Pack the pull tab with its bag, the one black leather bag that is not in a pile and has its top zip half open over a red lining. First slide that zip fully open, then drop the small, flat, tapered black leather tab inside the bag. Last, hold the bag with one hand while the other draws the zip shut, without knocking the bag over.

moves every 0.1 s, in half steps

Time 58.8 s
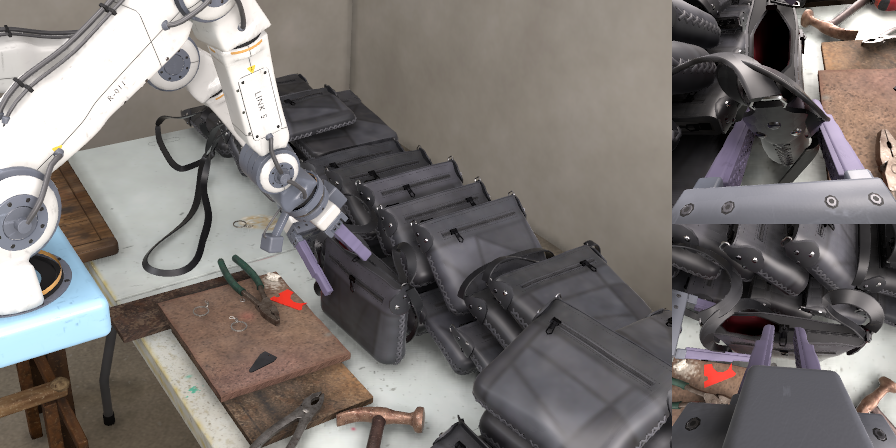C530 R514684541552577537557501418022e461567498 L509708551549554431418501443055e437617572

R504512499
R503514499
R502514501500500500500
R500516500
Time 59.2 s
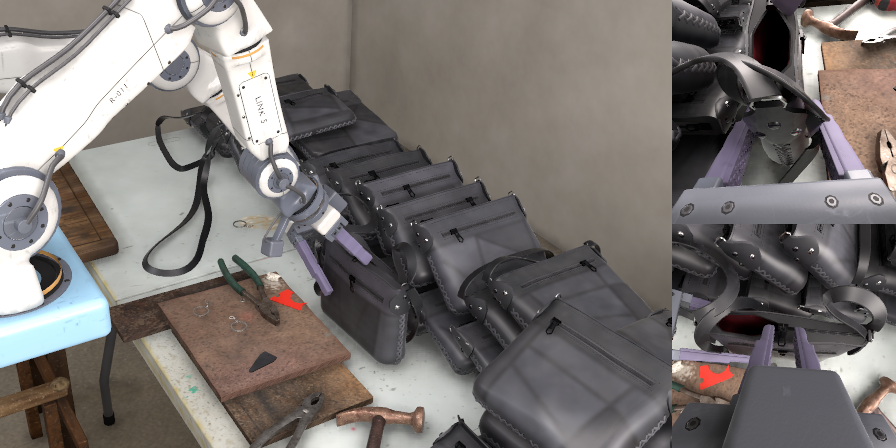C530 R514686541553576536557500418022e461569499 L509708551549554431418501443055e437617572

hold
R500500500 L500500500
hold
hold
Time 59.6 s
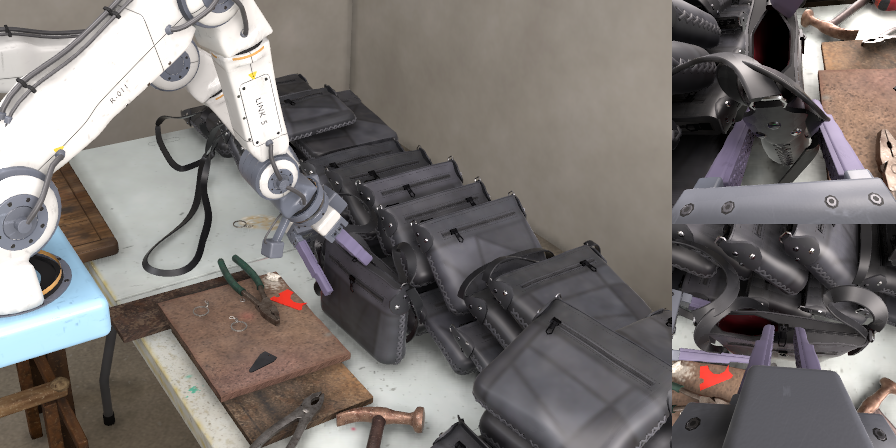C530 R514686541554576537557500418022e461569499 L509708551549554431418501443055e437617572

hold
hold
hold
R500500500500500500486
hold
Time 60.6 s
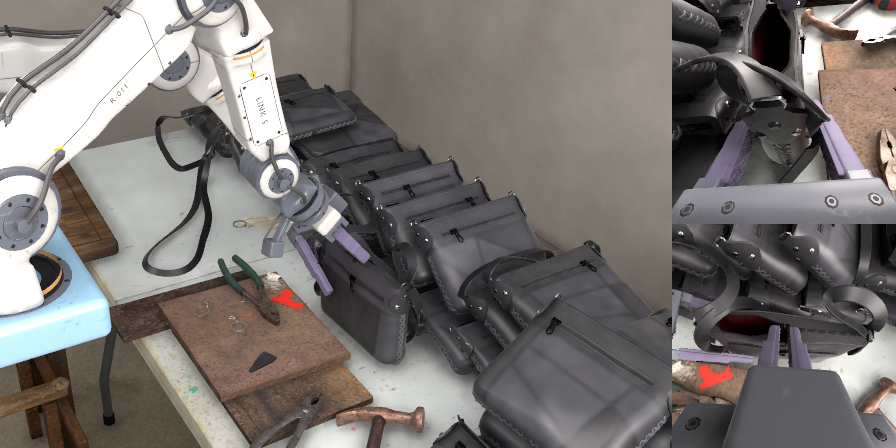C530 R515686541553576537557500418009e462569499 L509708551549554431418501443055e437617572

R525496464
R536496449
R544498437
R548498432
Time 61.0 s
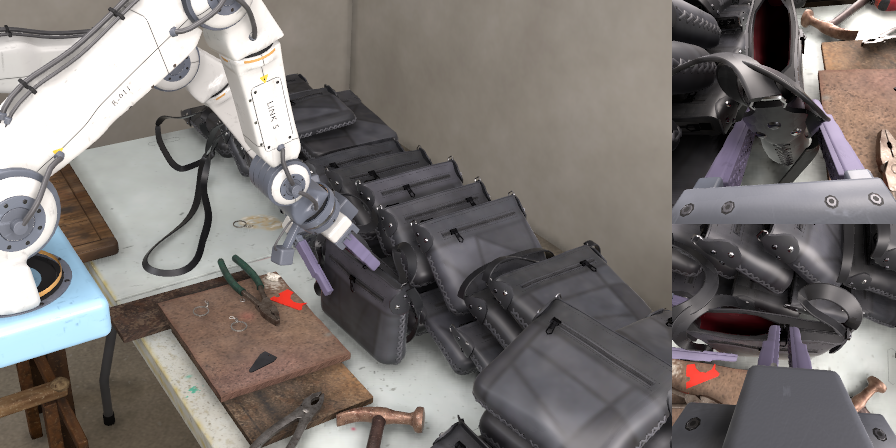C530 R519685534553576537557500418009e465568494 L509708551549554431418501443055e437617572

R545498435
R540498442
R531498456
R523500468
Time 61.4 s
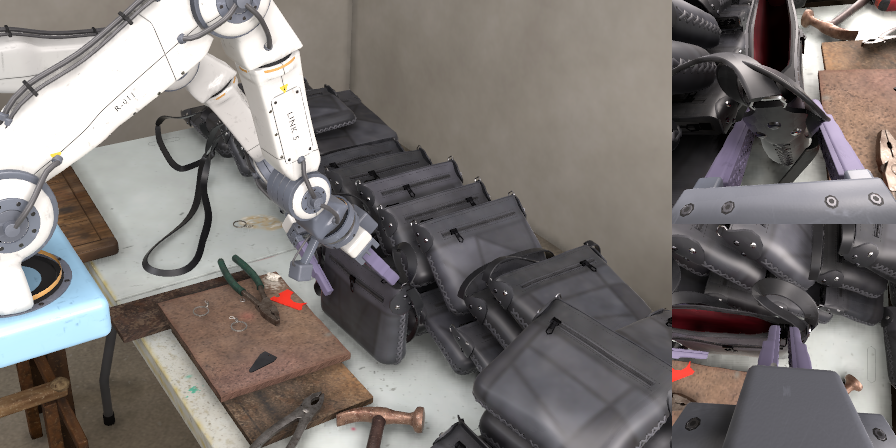C530 R525685525553576537557500418009e470568488 L509708551549554431418501442055e437617572

R514500482
hold
hold
hold
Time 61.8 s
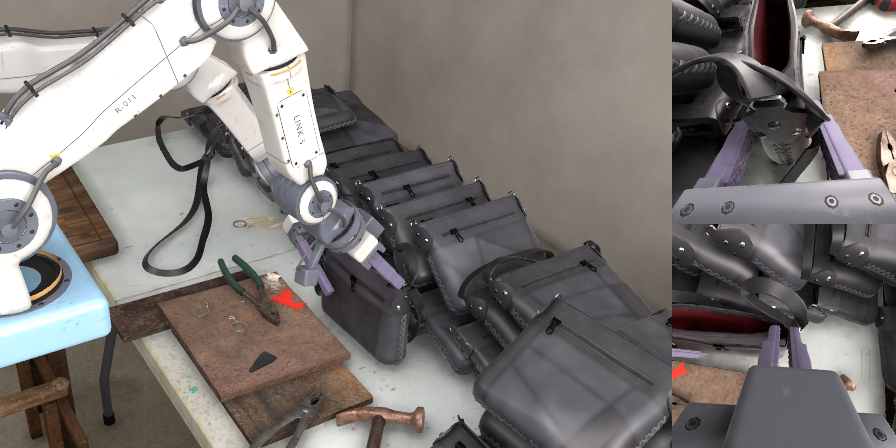C530 R527685523553576537557500418009e471568486 L509708551549554432418501442055e437617571

hold
hold
hold
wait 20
R501498498500502500509
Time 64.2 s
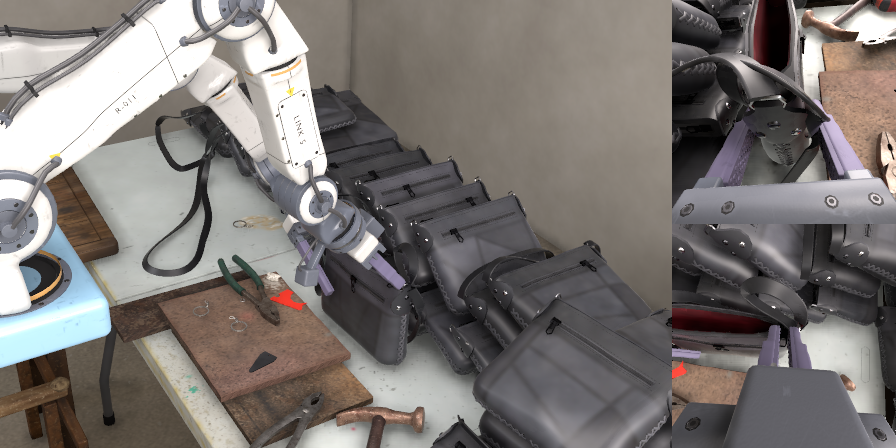C530 R527685523553576537557500418009e471568486 L509708551549554432418501442055e437617571

R492494497497500501513
R458492488489496507500
R418492479480492517506
R386512481470484526500
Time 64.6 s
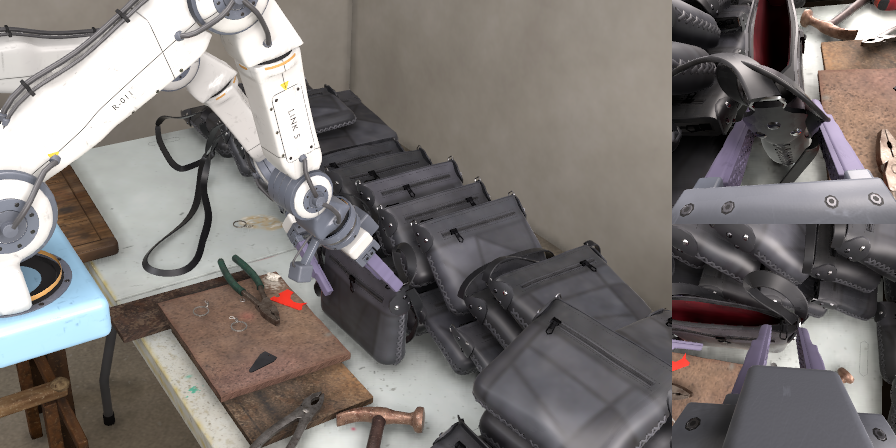C530 R524684522551578535558499418028e468565486 L509708551548554431418501443055e437617572

R368534490466478533505
R361554500462474538500
R358564504462472540505
R362574505463470542500
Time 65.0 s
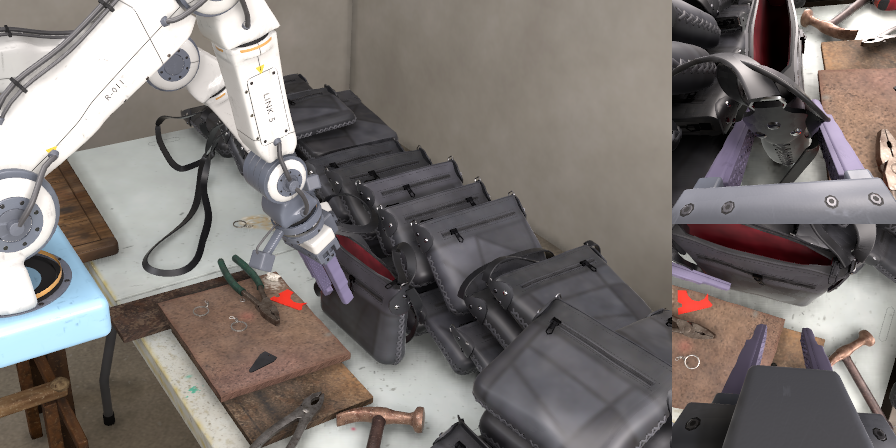C530 R502691521531592523568495427038e463563491 L509708551548554431418501443055e437617572

R371584502463470542500
R392600494464474539500
R415610489468480534500
R442606485475488525500
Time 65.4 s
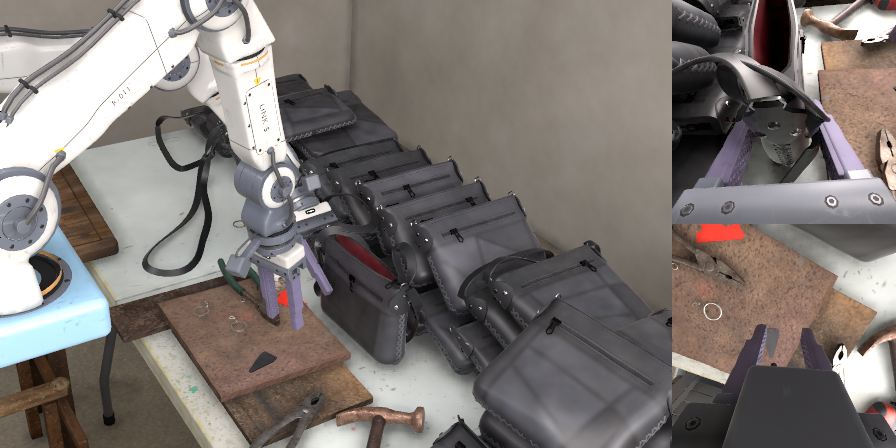C530 R484705520508599508579498438038e463571500 L509708551548554431418501443055e437617572

R461590485482494517500
R478560489
hold
hold
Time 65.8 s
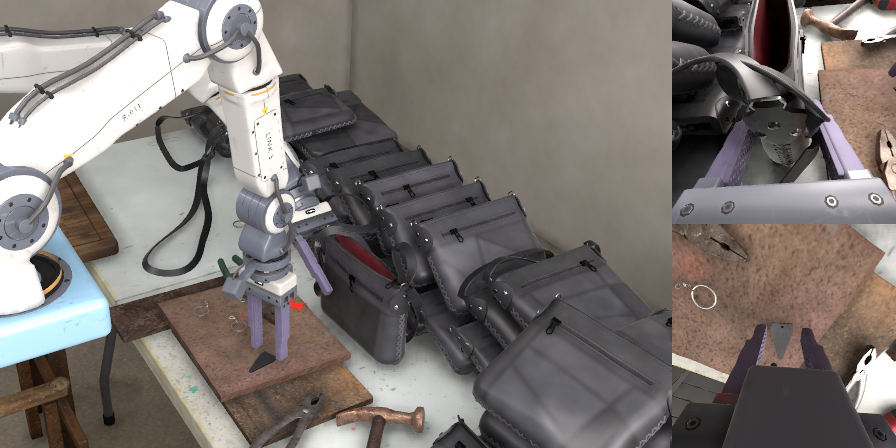C530 R479716518501600500580499440038e466582505 L509708551548554431418501443055e437617572

hold
hold
hold
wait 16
R500502500499498502500
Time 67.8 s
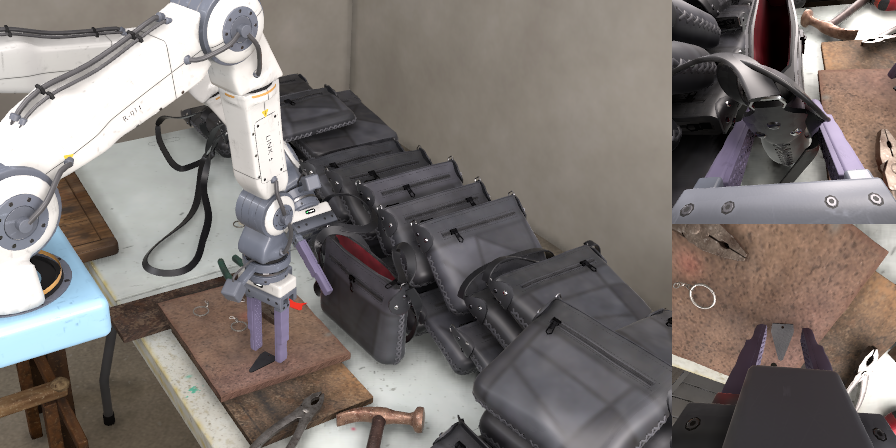C530 R479717518501600500580499441038e466582505 L509708551549554431418501443055e437617572

R498506499499494502500
R496510499500494500500
R496512499
R498514499
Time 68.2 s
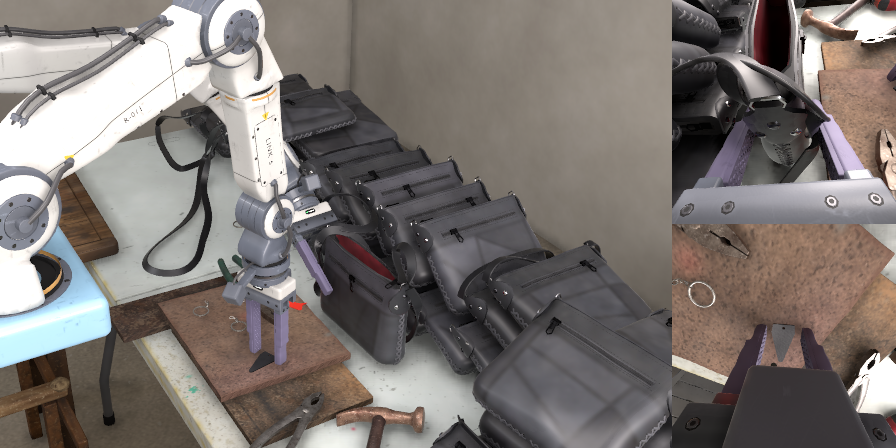C530 R479718518501600500582499443038e466583506 L509708551549554431418501443055e437617572

R500516500500498500500
R500516500
R500514500
R500500500 L500500500
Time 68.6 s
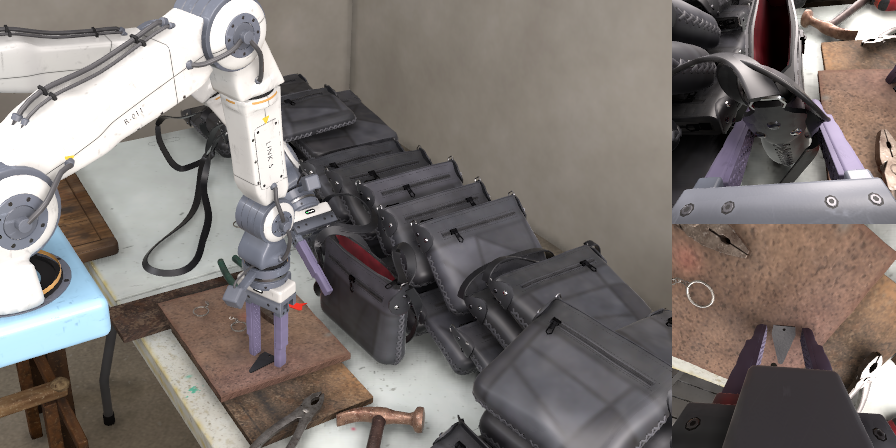C530 R479719518500600500582500443038e467584506 L509708551549554431418501443055e437617572

hold
hold
hold
hold
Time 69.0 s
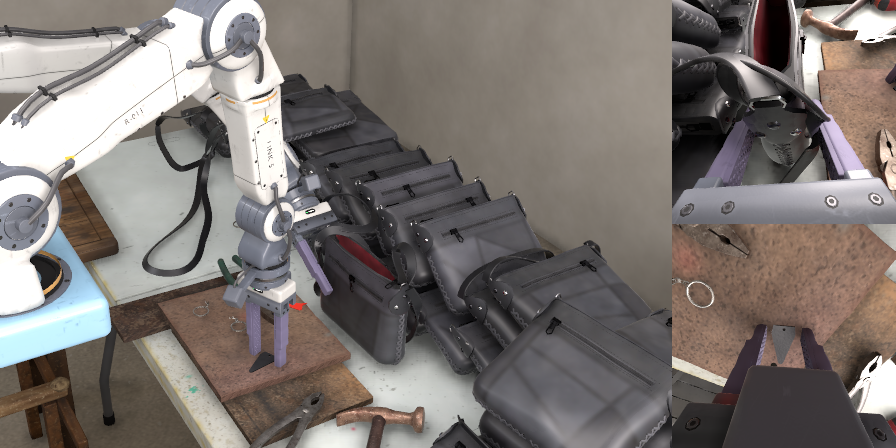C530 R479719518500600500582500443038e466584506 L509708551549554431418501443055e437617572

hold
R500500500500500500496
hold
R500500500500500500496
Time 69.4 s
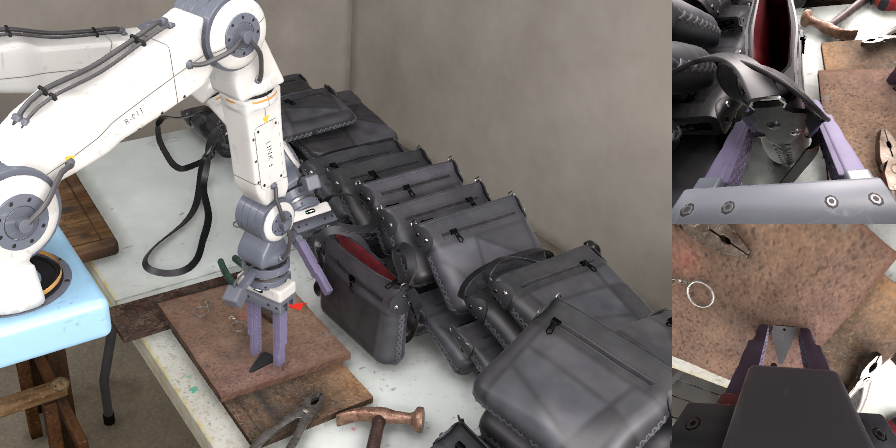C530 R479719518500600500582500443032e466584506 L509708551548554431418501443055e437617572

R500500500500500500496
R500500500500500500496
R500500500500500500496
R500500500500500500496
hold
R500500500500500500496
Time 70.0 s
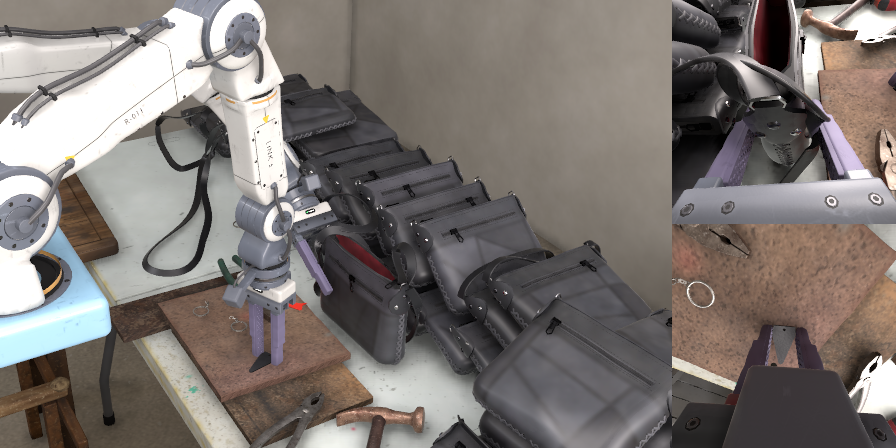C530 R479719518500600500582500443026e466584506 L509708551548554431418501443055e437617572

hold
hold
R500500500500500500506
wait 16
R504478501503502497500
R507458504506502496500
R513446506509504490500
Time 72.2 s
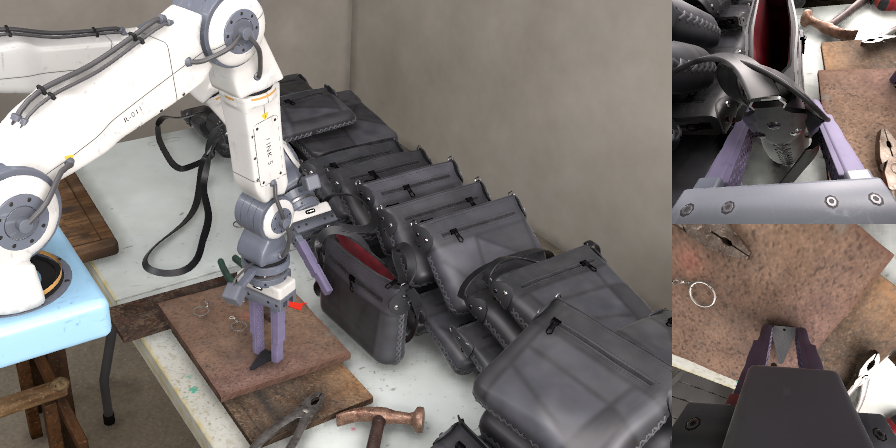C530 R479717519501600501582500443025e466582505 L509708551548554431418501443055e437617572

R518446508512508489500
R522448509515510486500
R524450510515510486500
R526450511518510485500
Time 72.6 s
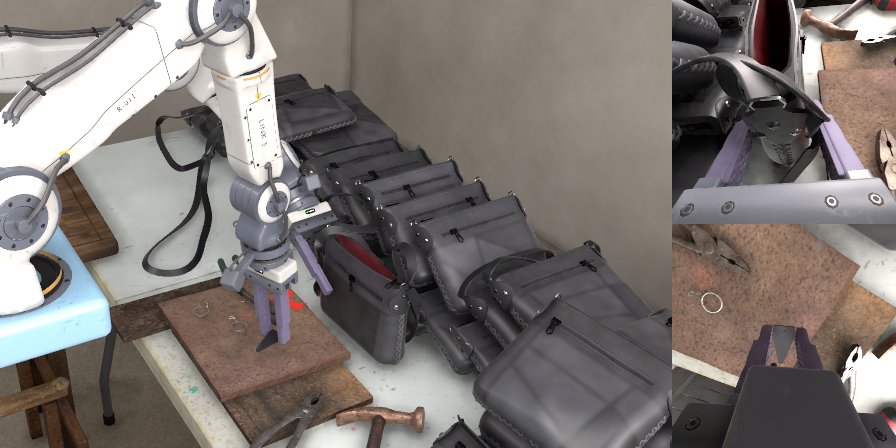C530 R482709520508599508580498439025e464574502 L509708551548554431418501443055e437617572

R539440517525516481500
R561422526537522472500
R580404537546526463500
R593390543550528456500
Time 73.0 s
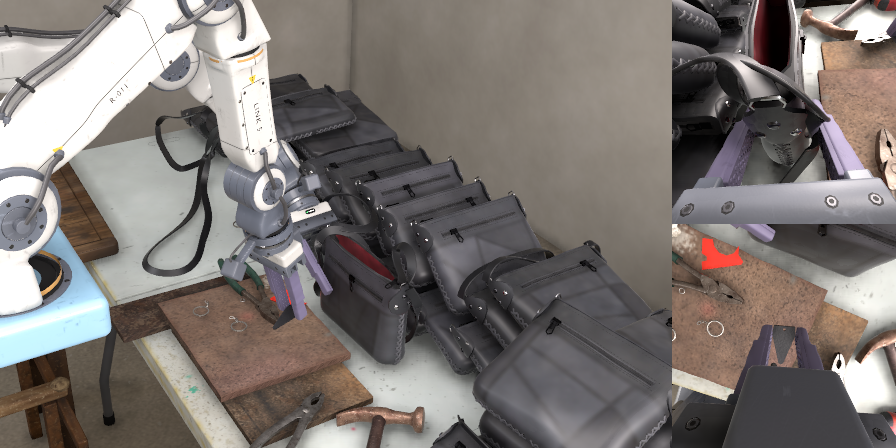C530 R488700523519596520574499433025e462566497 L509708551548554431418501443055e437617572

R599386545550528449500
R600384548552526445500
R600396554548524444500
R599414562544520443500
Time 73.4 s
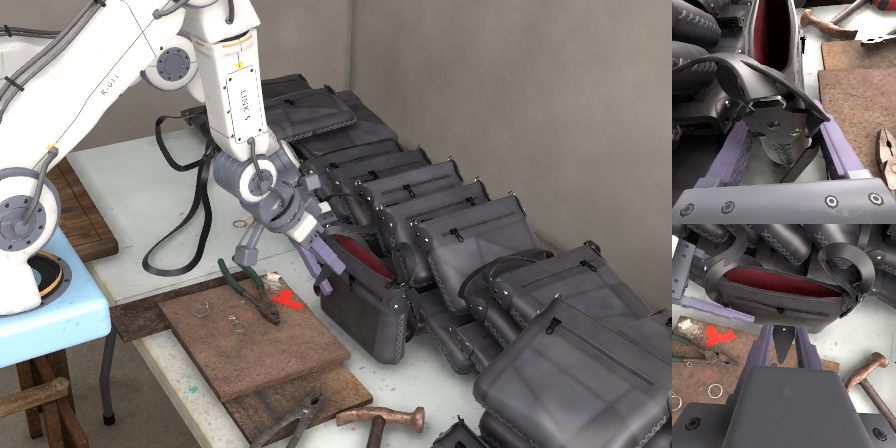C530 R505681531550576541562501422025e459561493 L509708551548554431418501443055e437617572

R593444569537516451500
R584476572528510461500
R563510557
R534536537508502490500
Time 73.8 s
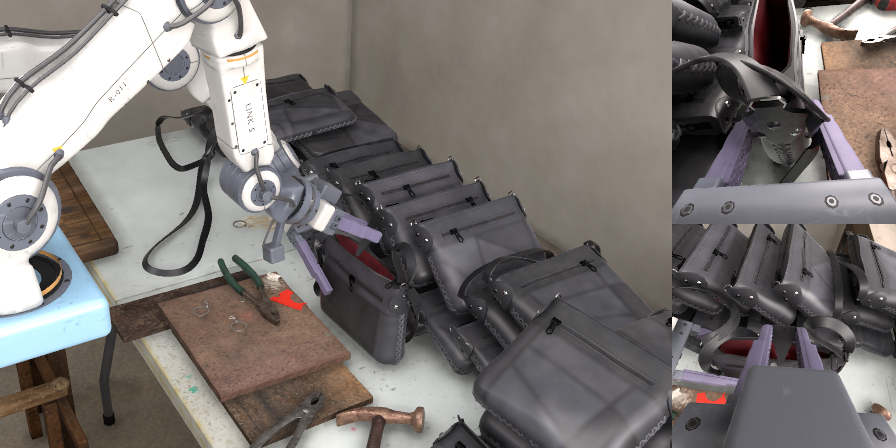C530 R517674540567557547557501418025e462568498 L509708551548554431418501443055e437617572

R510548514500500500500
R497546503
R494534498497498503500
hold
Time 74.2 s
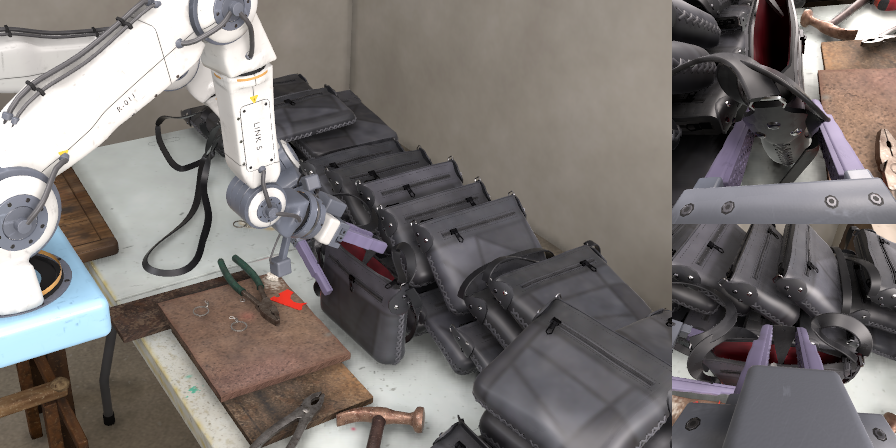C530 R520682543568555548557500418025e465575502 L509708551548554431418501443055e437617572

hold
hold
hold
hold
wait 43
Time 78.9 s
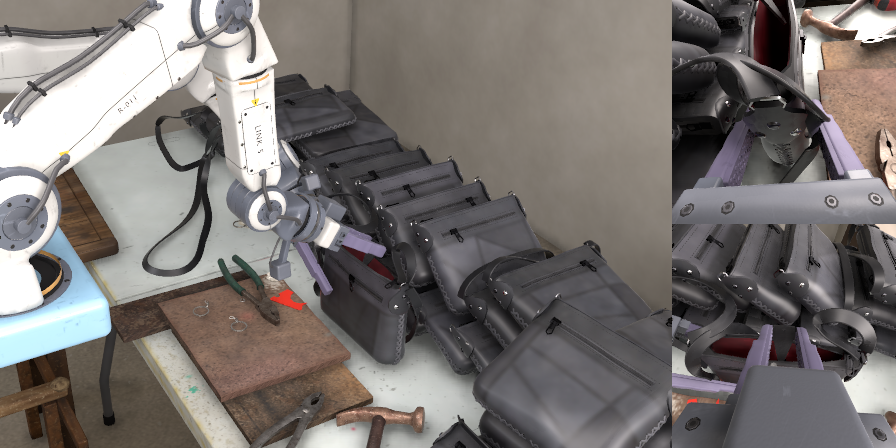C530 R520683543568556548557500418025e465575502 L509708552548554431418501443055e437617572

R501500498500500500511
R501500490499500504500
R501492460492502512500
R504486425484502524485
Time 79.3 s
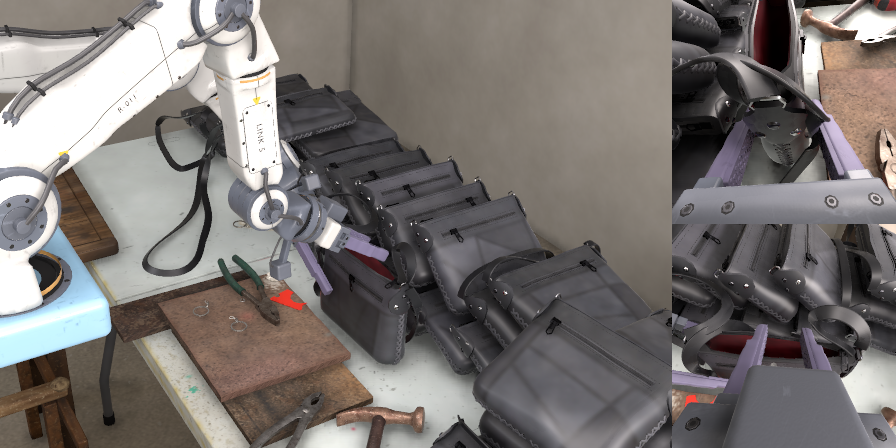C530 R520682540566559546557501418036e465574500 L509708552548554431418501443055e437617572

R517486403477502532500
R530496396475500536495
R536510417480500529500
R534524442485500520500
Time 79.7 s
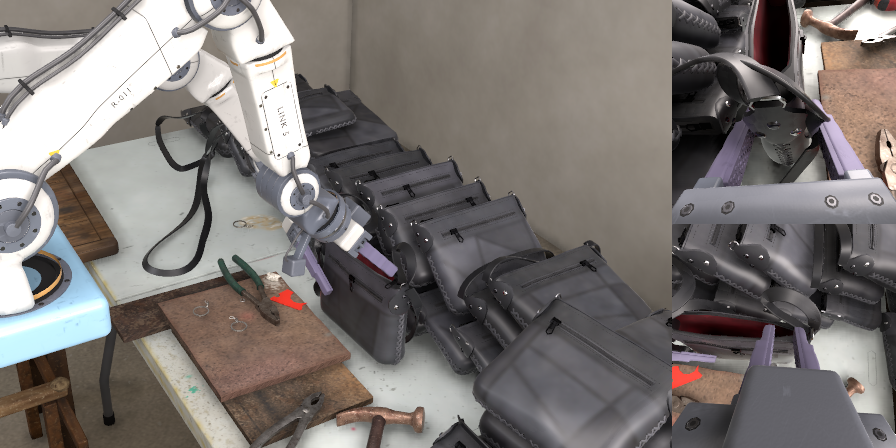C530 R523682527556573539557501418021e467566489 L509708551548554431418501443055e437617572

R523528470
R515528488
R506520496
hold
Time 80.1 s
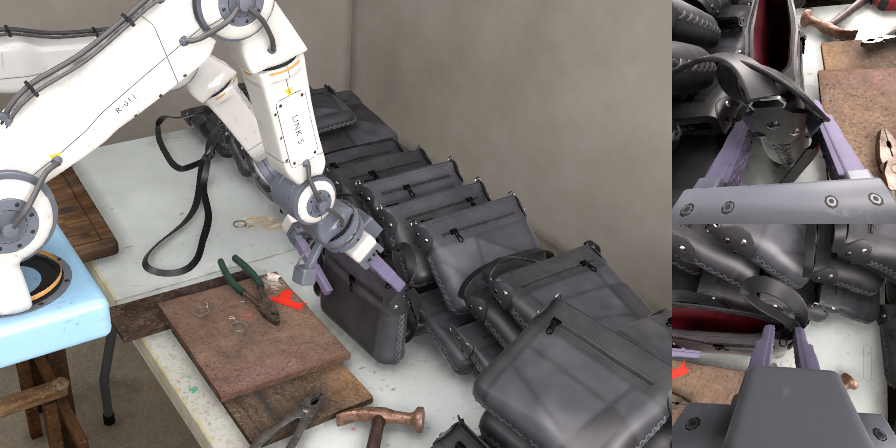C530 R526686524553577537557500418020e470568487 L509708551548554431418501443055e437617572

hold
hold
hold
hold
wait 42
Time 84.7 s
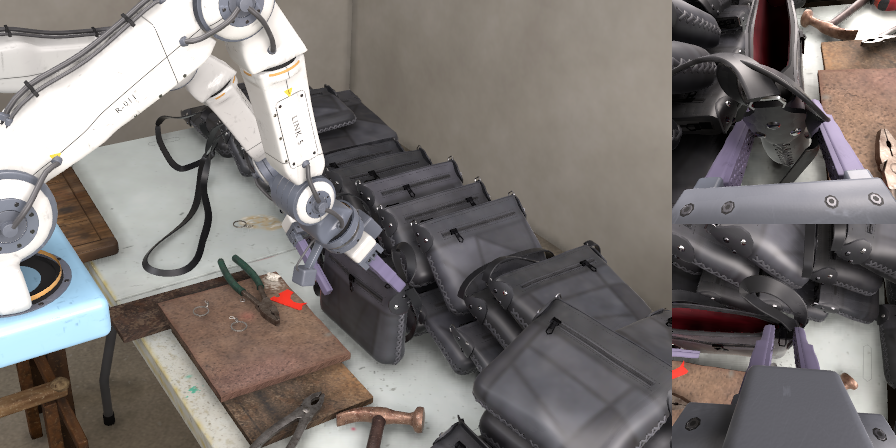C530 R526686523553577536556500417020e471568487 L509708552549554431418501443054e437617572

R502502501500500500487
hold
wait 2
R499502504
R492500512499500502497
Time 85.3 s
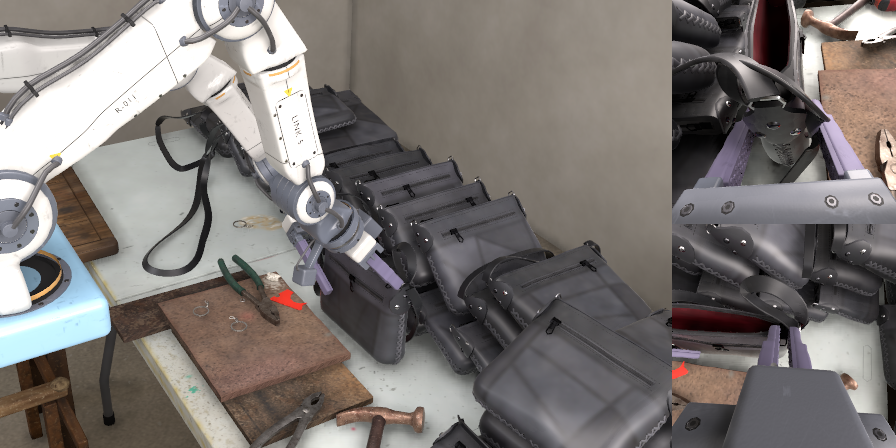C530 R526686524553577536556500417009e471568487 L509708551549554431418501442055e437617572

R480498529499500502504
R463498553
R451498572
R443498584
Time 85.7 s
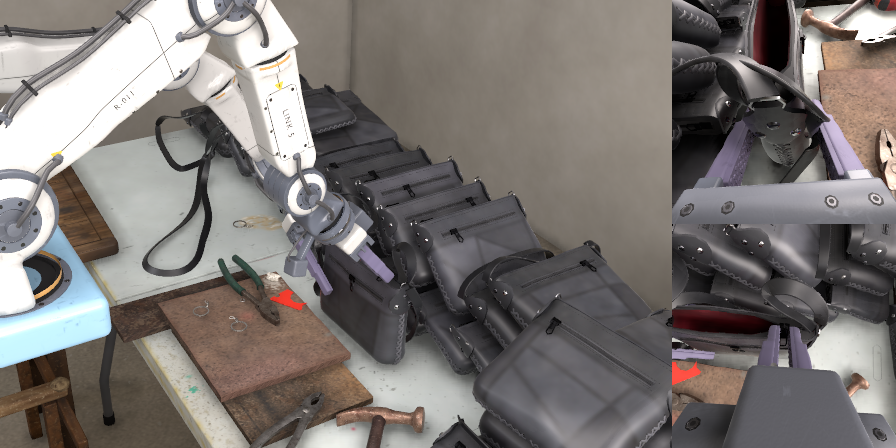C530 R522686530552577536556500417009e467568491 L509708552549554431418501443055e437617572

R439498589
R439498589
R437498589
R437498589
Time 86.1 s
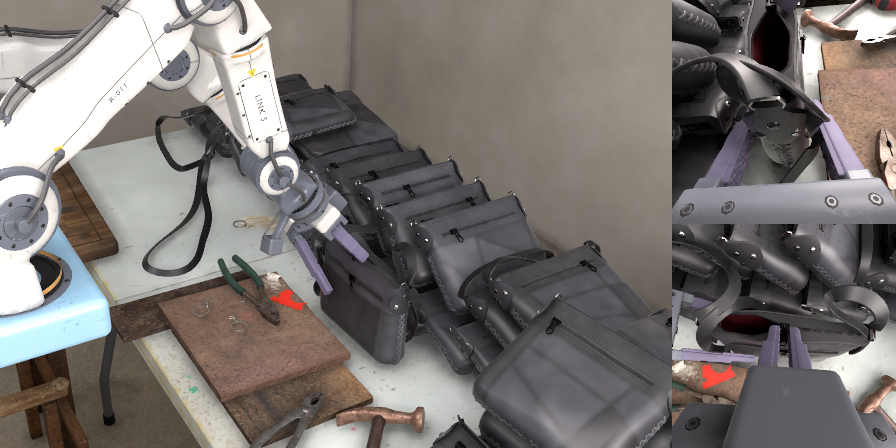C530 R513686543553577536556500417009e460568500 L509708552548554431418501443055e437617572

R441498584
R448500574
R460500556
R472500541
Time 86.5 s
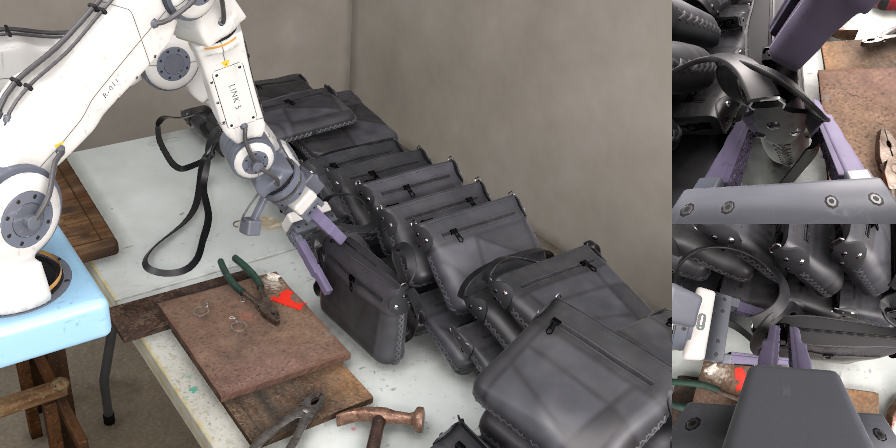C530 R505685555553577536556500417009e453569507 L509708552549554431418501443055e437617572

R481500525
R489500515500498500500
hold
hold
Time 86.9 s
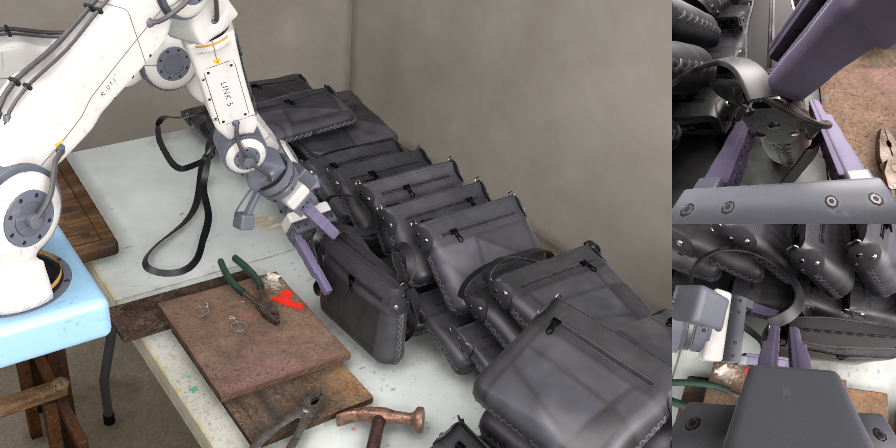C530 R503685558553577536556500417009e451570509 L509708552549554431418501443055e437617572

hold
hold
hold
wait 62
R500498500500500500510 L501498498500500500525
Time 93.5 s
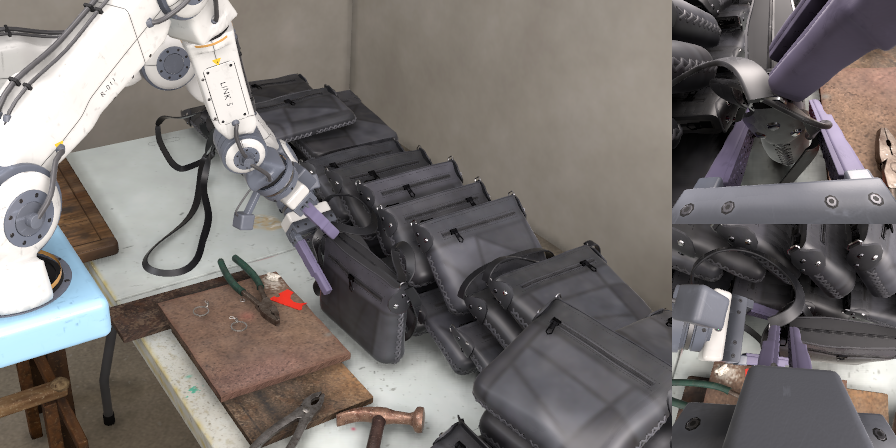C530 R503685558553577536556500417009e451570509 L509708552549554431418501443055e437617572

R501494498 L499496502
R501478496 L491484516
R503462491500498500514 L477470532
R501440466503496499500 L461450555
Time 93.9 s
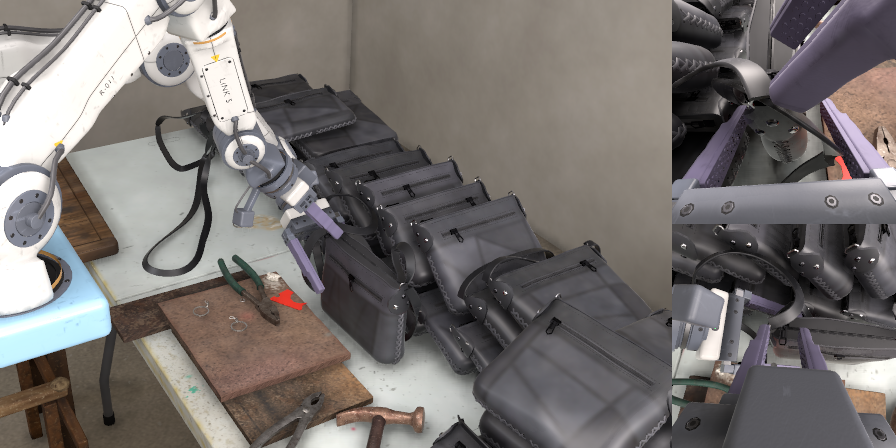C530 R503684558553577536557500418031e451568508 L508707553549554431418501443080e436615573

R497424438503492497518 L446432573
R492416409504488495500 L438420587
R486418394504486495509 L435416590
R485432400504486495500 L442426580
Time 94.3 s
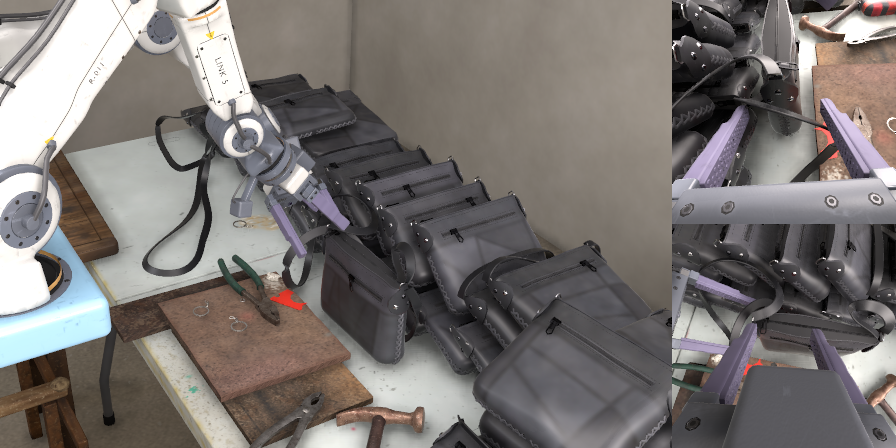C530 R502673549553575540560500420060e449557497 L500697564549554432418501442080e430604580

R485446417503488497500 L454440563
R490466446 L470462541
hold
L493492508
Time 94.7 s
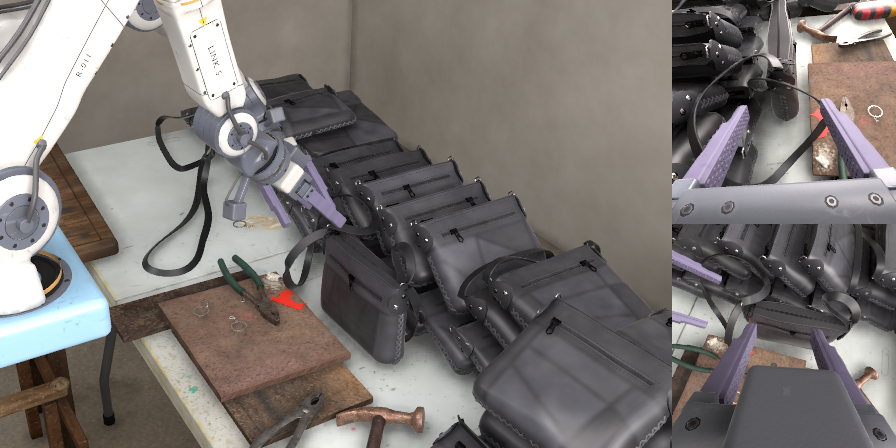C530 R500664536551574544565500424060e447550488 L493687573549554432418501443080e426598585

hold
hold
hold
hold
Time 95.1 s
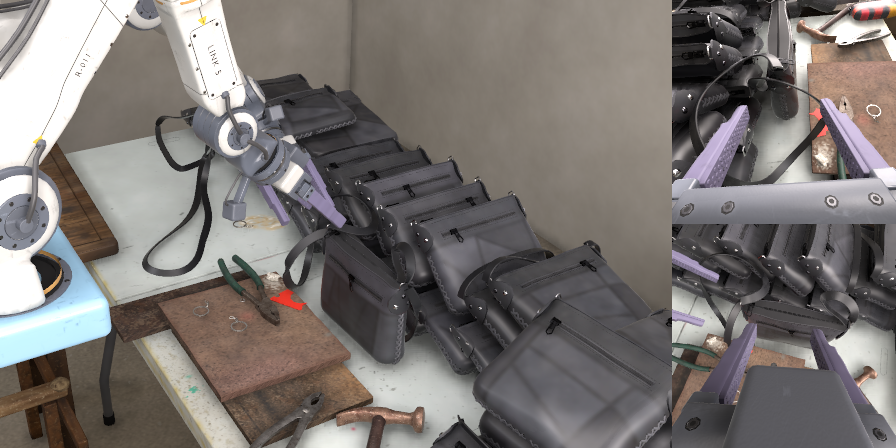C530 R500664536551574544565500424060e447549487 L493687574549554431418501443080e425598585

hold
hold
hold
hold
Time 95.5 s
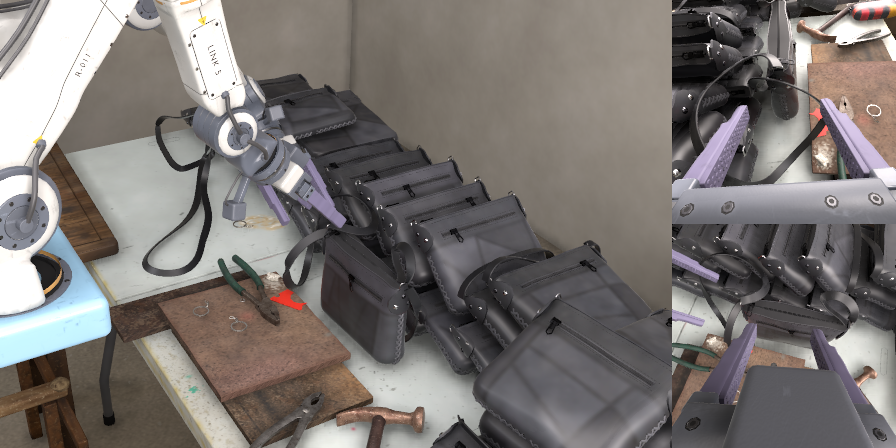C530 R500664536551574544565500424060e447549487 L493687574549554431418501443080e425598585

done
